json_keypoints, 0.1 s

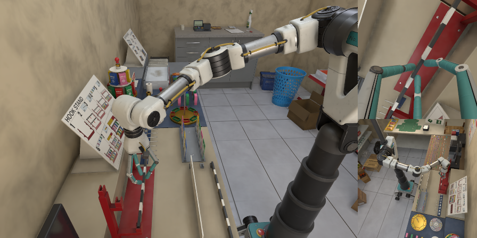R 672 -9 154, -6 1 -100, 100 -2 -6, 23, tips 0 -11 199, 21 10 200, -17 11 199. Base. Camera 570 527 760, -5 -83 -55, -100 6 0
{"arm": {"points": [678.5, -10.7, 273.7, 650.3, -9.0, 155.0, 693.5, -9.9, 152.6], "thumb": [0.0, -10.6, 199.3], "index": [20.9, 10.0, 199.8], "middle": [-17.2, 10.7, 199.2]}, "base": [0.0, 0.0, 0.000]}

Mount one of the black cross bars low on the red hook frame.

{"arm": {"points": [664.1, -9.2, 296.4, 626.3, -7.3, 178.3, 688.4, -8.7, 174.8], "thumb": [0.0, -26.6, 199.3], "index": [29.0, 16.0, 199.8], "middle": [-27.2, 15.7, 199.2]}}
